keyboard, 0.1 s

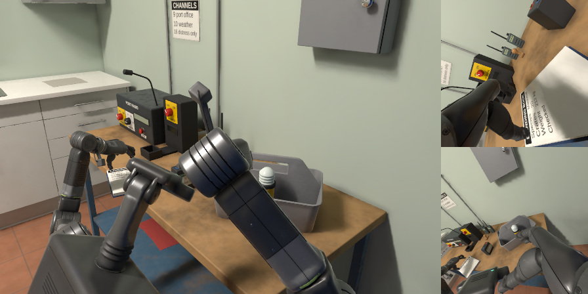R -19 275 593, -49 50 71, 84 5 54, 96, tips 15 -12 123, 21 106 124, 4 106 125, -13 107 122, -28 104 102. L -410 599 1254, -6 87 50, -82 24 -52, 80, tips 15 0 124, 24 -96 127, 6 -95 125, -10 -40 66, -21 -40 60. Camera 667, 0 39 92, 100 -1 0

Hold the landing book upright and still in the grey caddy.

L> a6 s6 i3 q2 l3 x11 thumb 0 -9 0 index -1 4 1 middle 0 4 0 ring 0 0 -2 little 0 0 -1
